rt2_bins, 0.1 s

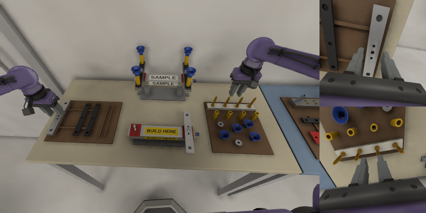R 563 -367 969, 0 0 -100, 9 100 0, 24. L 540 446 906, 0 0 -100, 10 99 0, 42. Base. Camera 124 -4 1464, 61 -3 -79, -5 -100 0

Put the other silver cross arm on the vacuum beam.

0 128 139 126 128 128 128 190 128 128 123 129 128 129 141 128 128 128
